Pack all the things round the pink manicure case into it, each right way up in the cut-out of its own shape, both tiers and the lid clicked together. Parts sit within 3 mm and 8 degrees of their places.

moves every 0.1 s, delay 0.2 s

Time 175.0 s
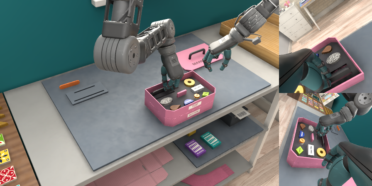C540 R573671491500600500400500497032t515523625i523570625m507571626r490540566e659592553 L523681472489598516444481580000t515462624i524448626m507446625r489457556e482605410

L500500500
L500500501
L500501502500499499500
hold
L500502500
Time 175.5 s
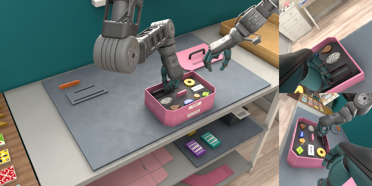C540 R573671491500600500400500497032t515523625i523570625m507571626r490540566e659592553 L523681472489598516444481580000t515462624i524448626m507446625r489457556e482605410

L501502500
L501503500
hold
hold
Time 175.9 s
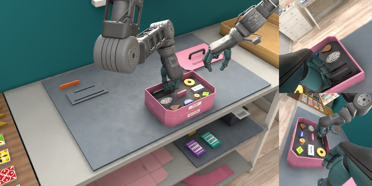C540 R573671491500600500400500497032t515523625i523570625m507571626r490540566e659592553 L523682472490598516443481580000t515462624i524448626m507446625r489457556e482605411

L500502500
L500503500
L500504500
L500504500
